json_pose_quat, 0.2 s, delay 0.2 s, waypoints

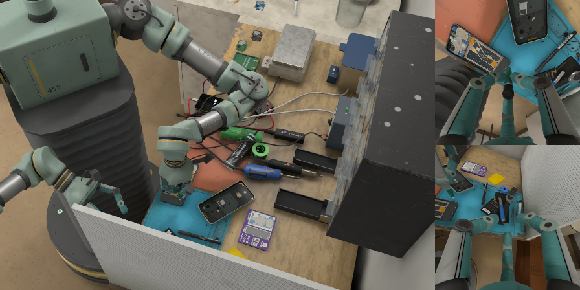R 411 -30 141, 71 50 -50, 49 -86 -15, 36, tips 0 -26 146, 23 13 147, -22 12 146. L 386 162 100, 0 0 -100, 95 32 0, 6, tips 0 14 146, 10 -5 147, -8 -3 146. Base. Camera 1015 -79 1259, -50 29 -82, 48 87 1
{"right": {"position": [0.411, -0.030, 0.141], "rotation": [0.191, -0.846, -0.188, -0.461], "gripper": 0.036, "thumb": [0.000, -0.026, 0.146], "index": [0.023, 0.013, 0.147], "middle": [-0.022, 0.012, 0.146]}, "left": {"position": [0.386, 0.162, 0.100], "rotation": [0.001, -0.581, -0.814, 0.001], "gripper": 0.006, "thumb": [0.000, 0.014, 0.146], "index": [0.010, -0.005, 0.147], "middle": [-0.008, -0.003, 0.146]}, "base": [0.000, 0.000, 0.000]}

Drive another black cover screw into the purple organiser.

{"right": {"rotation": [0.191, -0.845, -0.186, -0.464], "thumb": [0.000, -0.025, 0.146], "index": [0.022, 0.013, 0.146], "middle": [-0.021, 0.012, 0.146]}, "left": {"position": [0.388, 0.164, 0.100], "rotation": [0.000, -0.914, -0.406, 0.001], "gripper": 0.034, "thumb": [-0.001, -0.019, 0.122], "index": [-0.021, 0.018, 0.118], "middle": [0.021, 0.020, 0.117]}, "base": [-0.001, 0.000, 0.001]}
